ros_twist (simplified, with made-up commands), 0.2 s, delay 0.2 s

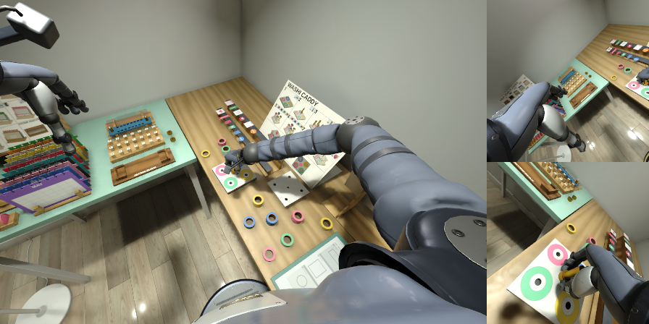R 596 -153 39, -1 0 -100, 94 35 -1, 16, tips 13 31 124, 24 61 125, 6 63 124, -10 42 56, -22 42 51. L 474 172 496, 0 0 -100, -100 0 0, 96, tips 15 12 123, 21 -106 124, 4 -106 125, -13 -107 122, -28 -104 102. Base. Head -20 52. Camera 121 -26 728, 58 -21 -79, -34 -94 0

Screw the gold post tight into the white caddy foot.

right_twist: {linear: {x: 0.007, y: -0.001, z: 0.001}, angular: {x: 0.02, y: 0.01, z: -2.01}}
right_gripper: {position: 0.001}
right_thumb: {thumb_x: 0.000, thumb_y: 0.006, thumb_z: 0.000}
right_index: {index_x: 0.000, index_y: 0.000, index_z: 0.000}
right_middle: {middle_x: 0.000, middle_y: 0.000, middle_z: 0.000}
right_ring: {ring_x: 0.000, ring_y: 0.000, ring_z: 0.000}
right_little: {little_x: 0.000, little_y: 0.000, little_z: 0.000}
left_twist: {linear: {x: 0.000, y: 0.000, z: 0.000}, angular: {x: 0.00, y: 0.00, z: 0.00}}
left_gripper: {position: 0.096}
left_thumb: {thumb_x: 0.000, thumb_y: 0.000, thumb_z: 0.000}
left_index: {index_x: 0.000, index_y: 0.000, index_z: 0.000}
left_middle: {middle_x: 0.000, middle_y: 0.000, middle_z: 0.000}
left_ring: {ring_x: 0.000, ring_y: 0.000, ring_z: 0.000}
left_little: {little_x: 0.000, little_y: 0.000, little_z: 0.000}
cmd_vel: {linear: {x: 0.000, y: 0.000}, angular: {z: 0.00}}
head: {pan: 0.00, tilt: 0.00}
